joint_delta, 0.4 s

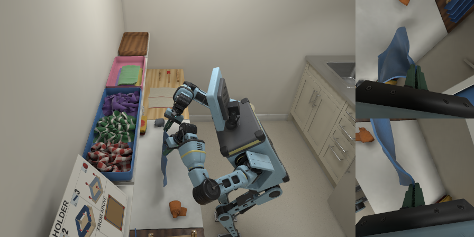R joints 141 33 -74 112 86 -89 -1, 515 -72 316, 50 23 -83, 86 -20 46, 3. L joints 141 38 -71 113 84 -99 -167, 519 142 330, 54 -8 -84, 75 50 43, 3. Torso joints 315. Base. Camera 520 1128 1348, -5 -78 -62, -100 5 2

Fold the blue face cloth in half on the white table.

R529471474496464461477501 L494510488527464505502501 B500500500
